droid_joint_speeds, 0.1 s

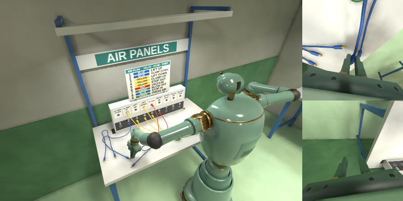R joints 83 116 -86 124 112 -65 10, 327 -496 208, 41 12 -91, -26 97 1, 31. L joints 69 96 -94 93 95 -77 138, 283 654 69, -11 28 -96, -94 -35 0, 14. Torso joints 338. Base. Camera -474 802 1079, 76 -33 -55, -43 -90 -4

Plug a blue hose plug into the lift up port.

[0.00, 0.00, 0.01, 0.00, 0.00, -0.01, 0.01, 0.72, 0.73, 0.24, -0.12, 0.72, -0.07, -0.65, -0.35, 1.00, -0.001, 0.000, 0.000, 0.00]
